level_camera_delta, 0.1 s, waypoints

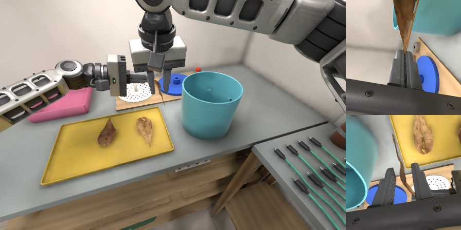R -37 208 327, -5 98 18, -96 0 -27, 26. L -72 223 409, 94 20 29, -20 98 -4, 1. Base. Head -10 43. Camera 1250, 0 69 73, 100 0 0

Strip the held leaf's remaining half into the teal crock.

R500500500500500501497 L500500500501500500499 B500500500 E502500
